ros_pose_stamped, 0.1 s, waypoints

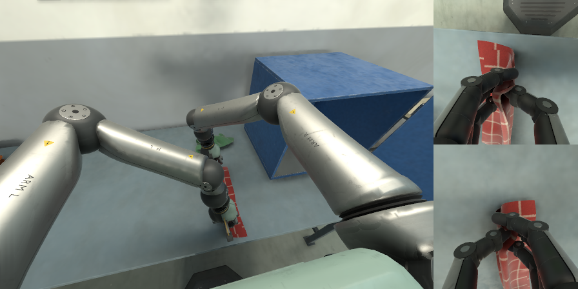R 603 -105 71, 0 -18 -98, -4 -98 18, 0, tips 0 -2 140, 23 -9 140, 0 13 149, -23 -1 144. L 329 -98 75, -1 -19 -98, 3 98 -19, 0, tips 0 2 140, 23 7 140, 0 -13 148, -23 0 144. Base. Head -12 45. Camera 136 -17 693, 69 -15 -71, -21 -98 0
right_pose: {position: {x: 0.6034, y: -0.1050, z: 0.0708}, orientation: {x: 0.996, y: -0.019, z: 0.002, w: 0.092}}
right_gripper: {position: 0.0000}
right_thumb: {thumb_x: 0.0000, thumb_y: -0.0016, thumb_z: 0.1405}
right_index: {index_x: 0.0230, index_y: -0.0092, index_z: 0.1399}
right_middle: {middle_x: 0.0000, middle_y: 0.0130, middle_z: 0.1492}
right_ring: {ring_x: -0.0230, ring_y: -0.0014, ring_z: 0.1440}
left_pose: {position: {x: 0.3293, y: -0.0982, z: 0.0748}, orientation: {x: -0.015, y: -0.995, z: 0.098, w: 0.004}}
left_gripper: {position: 0.0000}
left_thumb: {thumb_x: 0.0000, thumb_y: 0.0020, thumb_z: 0.1404}
left_index: {index_x: 0.0230, index_y: 0.0073, index_z: 0.1400}
left_middle: {middle_x: 0.0000, middle_y: -0.0125, middle_z: 0.1484}
left_ring: {ring_x: -0.0230, ring_y: -0.0004, ring_z: 0.1436}
base: {forward: 0.0000, left: 0.0000, turn_left: 0.000}
head: {pan: -0.209, tilt: 0.784}

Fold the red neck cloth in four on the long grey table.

right_pose: {position: {x: 0.6047, y: -0.0984, z: 0.0650}, orientation: {x: 0.997, y: -0.021, z: 0.005, w: 0.078}}
right_thumb: {thumb_x: 0.0000, thumb_y: 0.0144, thumb_z: 0.1301}
right_index: {index_x: 0.0230, index_y: -0.0088, index_z: 0.1394}
right_middle: {middle_x: 0.0000, middle_y: -0.0110, middle_z: 0.1388}
right_ring: {ring_x: -0.0230, ring_y: -0.0107, ring_z: 0.1390}
left_pose: {position: {x: 0.3284, y: -0.0913, z: 0.0684}, orientation: {x: -0.014, y: -0.995, z: 0.096, w: 0.007}}
left_thumb: {thumb_x: 0.0000, thumb_y: -0.0146, thumb_z: 0.1301}
left_index: {index_x: 0.0230, index_y: 0.0066, index_z: 0.1397}
left_middle: {middle_x: 0.0000, middle_y: 0.0108, middle_z: 0.1382}
left_ring: {ring_x: -0.0230, ring_y: 0.0072, ring_z: 0.1395}
base: {forward: -0.0001, left: -0.0001, turn_left: 0.000}
head: {pan: -0.199, tilt: 0.784}
